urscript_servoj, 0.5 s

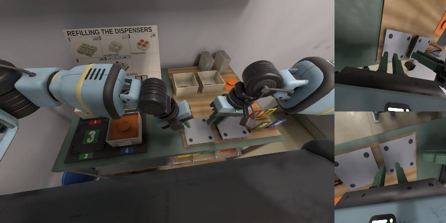R joints 108 65 -84 132 -89 78 -113, 378 -222 917, 0 24 -97, 1 97 24, 28. L joints 118 14 -99 112 82 -52 100, 377 -107 915, 0 -51 -86, -1 -86 51, 14. Torso joints 407. Base. Head -8 55. Camera 185 -10 1302, 57 -8 -82, -14 -99 0
servoj([1.8796, 1.1385, -1.4648, 2.3071, -1.5499, 1.3691, -1.9784]) # right
rq_move(190) # right
servoj([2.0537, 0.2427, -1.7271, 1.9613, 1.4366, -0.9001, 1.7504]) # left
rq_move(224) # left
set_torso([0.407])
set_base([0.000, 0.000, 0.0000])
set_head([-0.1376, 0.9585])

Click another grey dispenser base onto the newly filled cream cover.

servoj([1.8294, 1.1451, -1.4853, 2.3030, -1.6042, 1.3261, -1.9904]) # right
servoj([2.0167, 0.2358, -1.7542, 1.9448, 1.3925, -0.8862, 1.7496]) # left
set_base([0.000, 0.000, -0.0001])
